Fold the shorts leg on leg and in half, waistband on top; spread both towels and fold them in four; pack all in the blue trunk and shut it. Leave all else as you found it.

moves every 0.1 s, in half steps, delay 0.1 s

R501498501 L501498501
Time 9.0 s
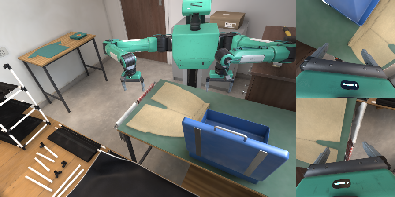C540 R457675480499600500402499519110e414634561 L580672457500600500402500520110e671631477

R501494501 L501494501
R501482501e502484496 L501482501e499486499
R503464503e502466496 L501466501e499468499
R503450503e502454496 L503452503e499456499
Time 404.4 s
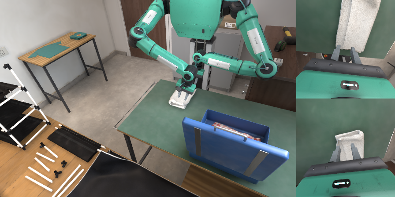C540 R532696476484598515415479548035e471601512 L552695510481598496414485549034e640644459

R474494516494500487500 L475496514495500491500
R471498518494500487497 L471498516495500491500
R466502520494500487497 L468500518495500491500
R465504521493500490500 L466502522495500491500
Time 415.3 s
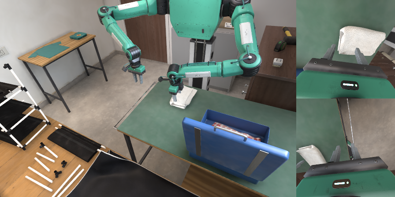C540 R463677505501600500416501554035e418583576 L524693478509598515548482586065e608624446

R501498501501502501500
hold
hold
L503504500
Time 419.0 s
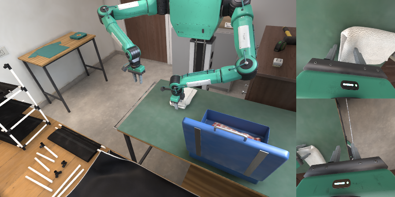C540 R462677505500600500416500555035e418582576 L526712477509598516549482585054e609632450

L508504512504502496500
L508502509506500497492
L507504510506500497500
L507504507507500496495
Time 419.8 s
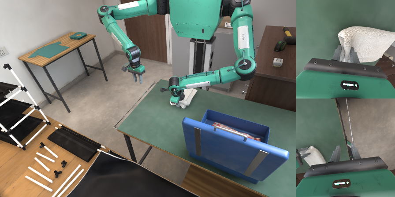C540 R462677505500600500416500555035e418582576 L527712480515596525548471582028e608633451

L508504512513500494500
L508502509509500495490
L508502509506500497490
L507502507501500499491
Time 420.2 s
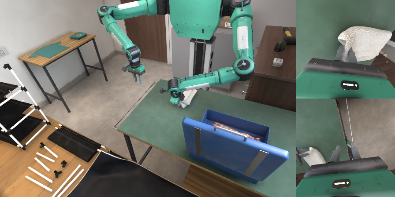C540 R462677505500600500416500555035e418582576 L528712481519593532547463580017e607634452

L505504506500500500492
L504508504500500500493
L504506504500500500493
L503506503500500500494
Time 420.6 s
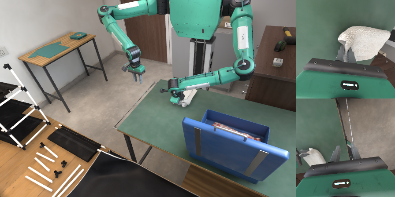C540 R463677505500600500416500555035e418582576 L528711482519593532547463580012e607634452

L504506502500500500494
L504506502500500500494
hold
L503504500
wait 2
L503494503
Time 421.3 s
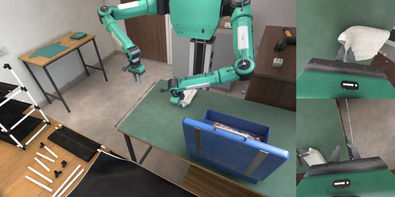C540 R462677505500600500416500555035e418582576 L528711482519593532547463580012e607634452

L504486504499498501500
L504478504
L504466504499498501500
L504456504497496503500
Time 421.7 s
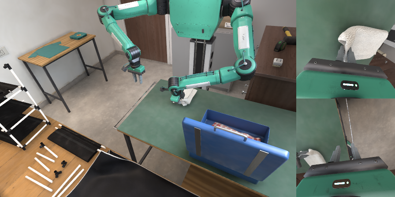C540 R462677505500600500416500555035e418582576 L529708482518593531547464581011e608633451

L504450504497496503500
L501444501496498501500
L501438499494496503500
L501434499494488503500
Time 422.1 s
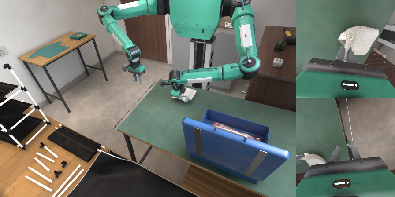C540 R463677505500600500416500555035e418582576 L529698483516594529546467583011e610629448

L502428493494482503500e514466482
L502424485491478502500
L502424479491474502500
L501432475491474502500
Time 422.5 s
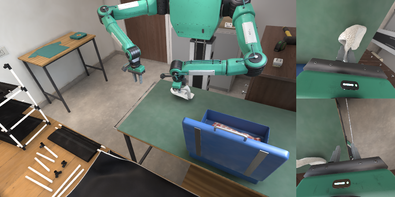C540 R462677505500600500416500555035e418582576 L529683481511596525536473589011e614622445

L501442472491472502500
L502456469493472501500
L502468466496472501500
L500474462496472501500
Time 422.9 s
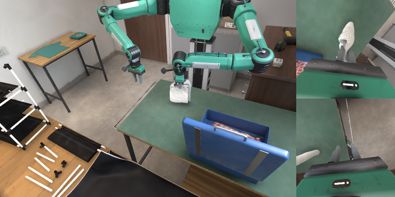C540 R462677505500600500416500555035e418582576 L529671475505598521519478596011e618616442

L501478459494470500500
L501478456494470500500
L499480455497472500500
L498482450497470500500
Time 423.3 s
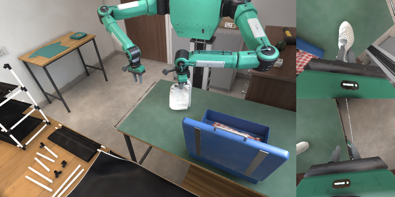C540 R463677505500600500416500555035e418582576 L529666466500598519499481598011e621614441

L498486448496470498500
L498486445496472498500e503482494
L498488445496472501500
L499490442496470501500
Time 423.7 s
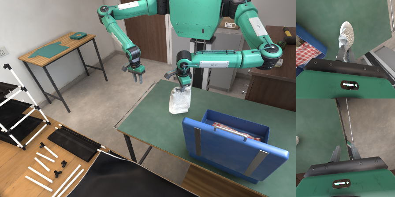C540 R463677505500600500416500555035e418582576 L528663454498599517478483596011e623611440

L498492445496470498500
L498494445496470498500
L500496446497472500500
L500498443497472500500
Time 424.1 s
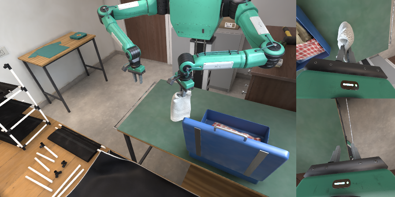C540 R463677505500600500416500555035e418582576 L527661442495599513459486590011e624609440

L498498445497470500500
L498498445496470498500
L498498445497470497500
L498500445499472499500
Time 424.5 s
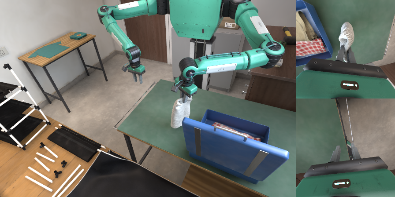C540 R463677505500600500416500555035e418582576 L526661430493599511441487580011e623609439

L498500445497472500500
L498500448497474500500e485490498
L500500452497474500500
L501500456499478499500
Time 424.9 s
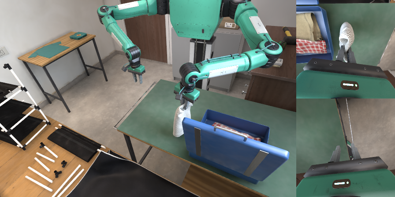C540 R463677505500600500416500555035e418582576 L525662418492599508427488567011e620608439

L500500462499480499500
L500500467497484500500
L500502473497486500500
L501500480500488500500
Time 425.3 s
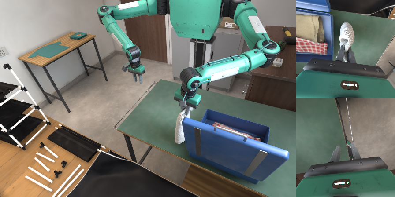C540 R463677505500600500416500555035e418582576 L525662409491599506418489556011e618607439

L501498486500490500500
hold
L501498499
hold
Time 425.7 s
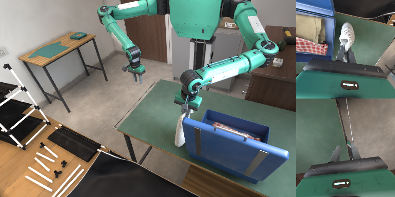C540 R463677505500600500416500555035e418582576 L525663405491599506415490551011e616607439

hold
hold
hold
hold
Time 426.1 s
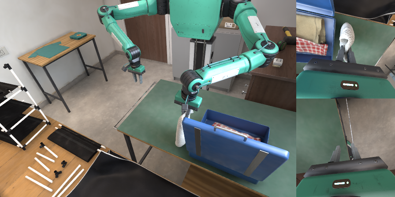C540 R463677505500600500416500555035e418582576 L525663405491599506415490551011e616607439

hold
hold
hold
hold
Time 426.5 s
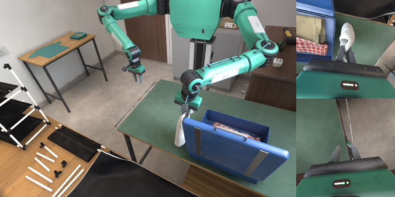C540 R463677505500600500416500555035e418582576 L525663405491599506415490551011e616607439

hold
L501498501
hold
hold
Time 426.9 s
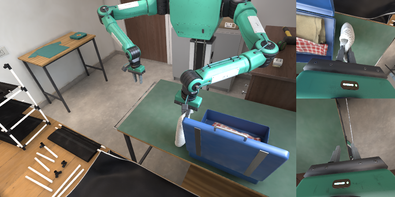C540 R463677505500600500416500555035e418582576 L525663405491599506415490551011e616607439

hold
L506500500
L511502498501498501500
L519506494
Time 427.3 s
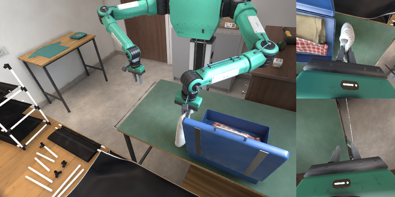C540 R462677505500600500416500555035e418582576 L525663405491599506415490551011e616607439

L523508490501498504500
L529510487501498504500
L533512486504498504500
L538516485504500504500
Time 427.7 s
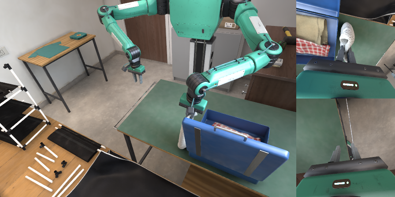C540 R463677505500600500416500555035e418582576 L530665402489599507415487551011e621608439

L542518481503498506500
L543518479504498507500
L545518478504498507500
L543518479504500507500e524504503
